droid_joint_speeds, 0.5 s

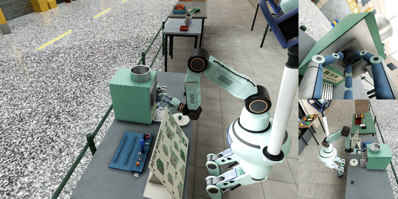R joints 4 44 136 11 -103 69, 516 -84 948, 97 -25 7, -26 -88 40, 32, tips 0 -22 145, 22 12 147, -21 14 147. Torso joints 242. Base. Camera 302 924 1714, 21 -78 -59, -97 -24 -4

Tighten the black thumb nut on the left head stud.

[0.01, 0.00, 0.00, -0.02, 0.00, -2.22, 0.73, 0.000, -0.005, 0.004, 0.000, 0.002, 0.000, -0.002, 0.001, 0.000, 0.000, 0.000, 0.000, 0.000]
